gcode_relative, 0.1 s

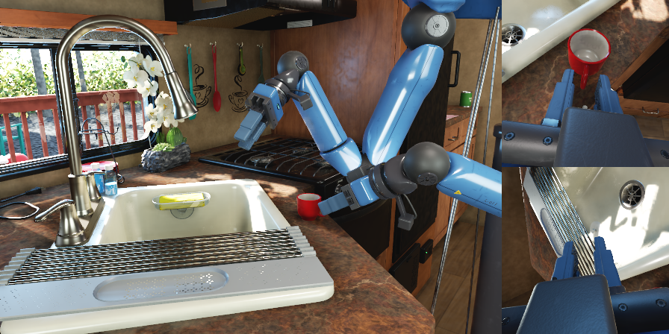R 424 -481 177, 73 -8 -68, -67 -28 -69, 22. L 355 -302 43, -3 -84 -53, -100 5 -1, 28. Camera 1082 91 339, -74 -62 -25, -64 77 -2

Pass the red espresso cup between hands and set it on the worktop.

T2 G91 G1 X0.5 Y11.3 Z10.7
